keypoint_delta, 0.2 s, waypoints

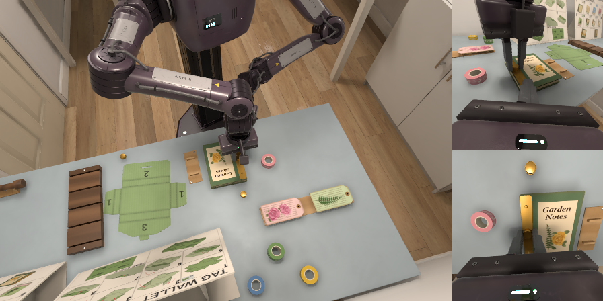R 11 809 413, 0 100 0, -97 0 -25, 20. L -4 811 489, -28 32 -91, -96 0 29, 0. Base. Camera 849, -3 88 47, 100 4 0

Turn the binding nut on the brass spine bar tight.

R501501499480499486517499514 L500506500502507502502506502 B500500500
